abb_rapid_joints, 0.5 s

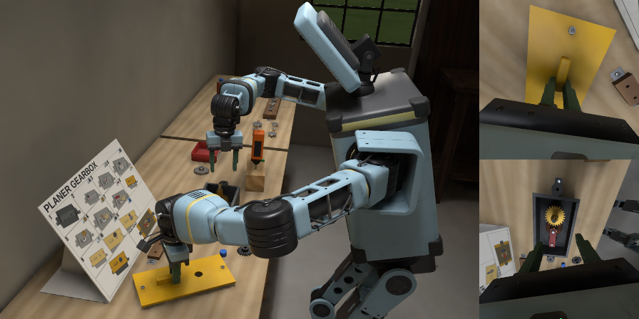R joints 115 16 -93 94 -83 89 -32, 456 -20 183, 0 -1 -100, -94 -34 1, 62. L joints 104 52 -105 90 87 -72 71, 513 342 28, 1 1 -100, 54 -84 0, 16. Torso joints 473. Base. Camera 231 1200 815, 13 -89 -44, -99 -16 4
T_ROB_R: MoveAbsJ [115.1,15.6,-93.1,94.0,-82.7,88.9,-31.6], vmax, fine, tool0;
T_ROB_R: g_MoveTo 61.9;
T_ROB_L: MoveAbsJ [103.6,52.4,-104.5,90.0,86.9,-72.3,71.0], vmax, fine, tool0;
T_ROB_L: g_MoveTo 15.7;
Set_torso [473.2];
Set_base [0.0,0.0,0.0];

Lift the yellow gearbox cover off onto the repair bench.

T_ROB_R: MoveAbsJ [111.8,7.7,-95.7,84.6,-85.4,85.5,-14.8], vmax, fine, tool0;
T_ROB_L: MoveAbsJ [103.5,52.4,-104.7,90.0,87.1,-72.2,71.0], vmax, fine, tool0;
T_ROB_L: g_MoveTo 0.4;
Set_base [-0.2,0.0,0.0];
